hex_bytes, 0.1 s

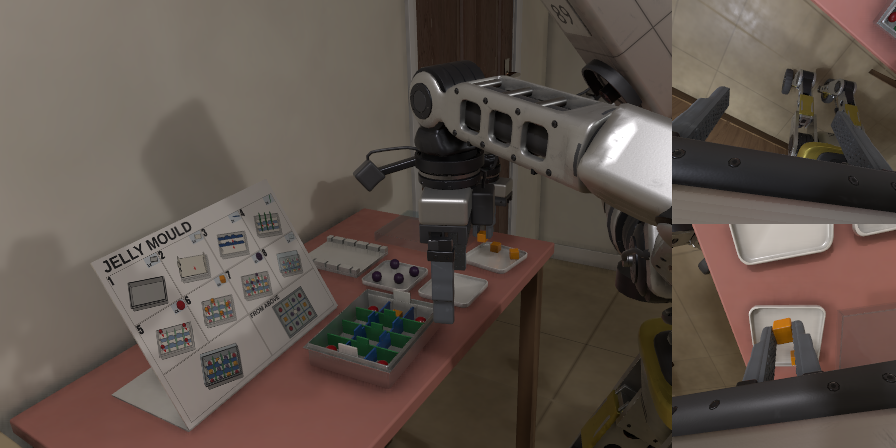R 275 554 1237, 0 100 1, -85 -1 53, 19. L 100 331 605, 0 100 0, 29 0 96, 110. Base. Camera 647, -3 38 92, 100 8 0

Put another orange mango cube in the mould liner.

9248057FC800800800D94800800800800800800000800800800
